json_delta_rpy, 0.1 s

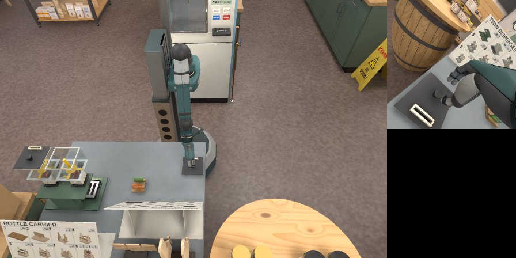R 134 -549 838, 0 0 -100, 11 -99 0, 40, tips 15 19 125, 24 74 126, 6 75 125. Base. Camera 263 -1336 2067, -8 64 -76, 100 7 -5

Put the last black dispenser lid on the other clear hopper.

{"arm": {"position": {"x": 3.1, "y": 2.8, "z": -6.5}, "rotation": {"roll": 0.0, "pitch": 0.0, "yaw": 0.3}}}
